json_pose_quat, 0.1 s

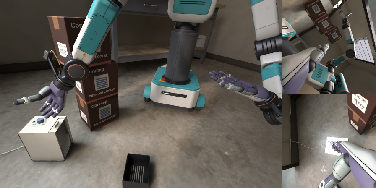R 649 -479 295, 76 -53 -38, -59 -33 -73, 93, tips 15 -26 115, 22 119 109, 4 120 114, -13 120 110, -29 115 87. L 420 187 457, 4 -35 93, 33 89 32, 27, tips 56 -104 74, 27 -141 92, 5 -150 97, -17 -142 92, -40 -121 80. Camera 919 -44 575, -85 -19 -49, -24 97 5
{"right": {"position": [0.649, -0.479, 0.295], "rotation": [0.086, -0.600, 0.574, -0.551], "gripper": 0.093, "thumb": [0.015, -0.026, 0.115], "index": [0.022, 0.119, 0.109], "middle": [0.004, 0.120, 0.114], "ring": [-0.013, 0.120, 0.110], "little": [-0.029, 0.115, 0.087]}, "left": {"position": [0.420, 0.187, 0.457], "rotation": [0.970, 0.173, 0.051, -0.163], "gripper": 0.027, "thumb": [0.056, -0.104, 0.074], "index": [0.027, -0.141, 0.092], "middle": [0.005, -0.150, 0.097], "ring": [-0.017, -0.142, 0.092], "little": [-0.040, -0.121, 0.080]}}

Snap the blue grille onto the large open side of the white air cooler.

{"right": {"position": [0.615, -0.476, 0.301], "rotation": [0.058, -0.557, 0.584, -0.589], "thumb": [0.015, -0.026, 0.114], "index": [0.022, 0.119, 0.110]}, "left": {"position": [0.420, 0.187, 0.456], "thumb": [0.055, -0.104, 0.074], "middle": [0.005, -0.149, 0.098], "little": [-0.040, -0.120, 0.080]}}
